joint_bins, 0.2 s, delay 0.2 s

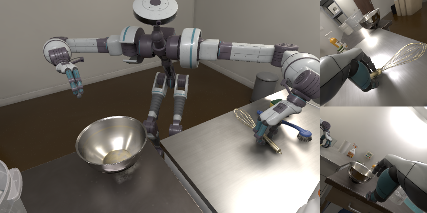R joints 118 84 -72 128 98 -23 -3, 668 -227 154, 44 44 -78, 55 56 63, 69, tips 21 13 153, 30 103 155, 6 103 154. L joints -47 89 90 96 118 -72 -50, 620 581 20, 0 1 -100, -61 79 1, 30, tips 22 -33 153, 30 -81 154, 6 -84 154. Torso joints 289. Camera 1346 365 616, -79 -25 -56, -27 96 -4

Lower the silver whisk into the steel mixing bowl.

128 128 128 128 128 128 128 150 128 128 128 128 128 128 128 128 128 129 128 129 128 128 127 129 1 128 125 127 128 131 127 128 131 127 128
